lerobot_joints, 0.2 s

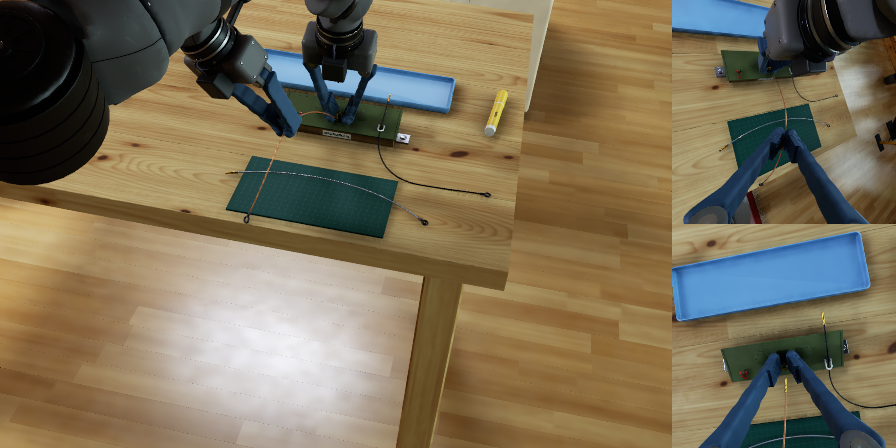R joints -67 146 15 78 135 -28 29, 648 -435 838, 30 -3 -95, -10 -100 0, 9. L joints 65 -22 -78 64 68 -75 -102, 491 -375 911, 29 -52 -81, -50 -80 34, 0. Camera -504 -520 1582, 76 5 -64, 11 -99 5
{"right_j1.pos": -66.7, "right_j2.pos": 146.0, "right_j3.pos": 14.6, "right_j4.pos": 78.4, "right_j5.pos": 135.3, "right_j6.pos": -28.4, "right_j7.pos": 28.9, "right_grip.pos": 7, "left_j1.pos": 65.3, "left_j2.pos": -21.7, "left_j3.pos": -78.3, "left_j4.pos": 63.8, "left_j5.pos": 67.7, "left_j6.pos": -74.8, "left_j7.pos": -101.9, "left_grip.pos": 0}

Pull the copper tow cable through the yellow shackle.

{"right_j1.pos": -66.5, "right_j2.pos": 146.0, "right_j3.pos": 14.6, "right_j4.pos": 78.3, "right_j5.pos": 135.3, "right_j6.pos": -28.5, "right_j7.pos": 28.9, "right_grip.pos": 7, "left_j1.pos": 65.6, "left_j2.pos": -21.5, "left_j3.pos": -77.6, "left_j4.pos": 62.3, "left_j5.pos": 69.0, "left_j6.pos": -73.7, "left_j7.pos": -105.9, "left_grip.pos": 0}
